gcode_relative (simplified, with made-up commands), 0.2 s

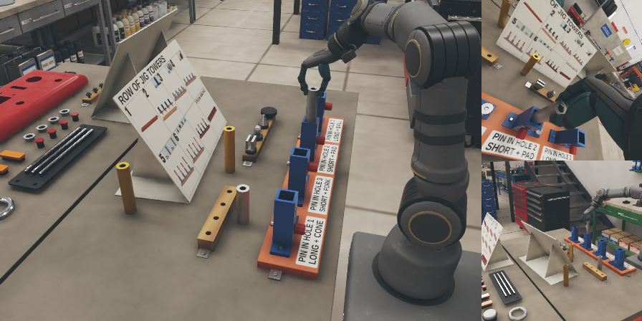R 315 -346 1097, 0 -1 -100, 97 -26 0, 20, tips 11 21 104, 18 54 105, 3 54 106. Base. Camera 220 636 1521, 23 -81 -54, -96 -27 0

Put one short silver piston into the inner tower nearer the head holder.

G91 G1 X-0.2 Y0.9 Z-17.6 A0.0 B0.0 C0.0 S5.4
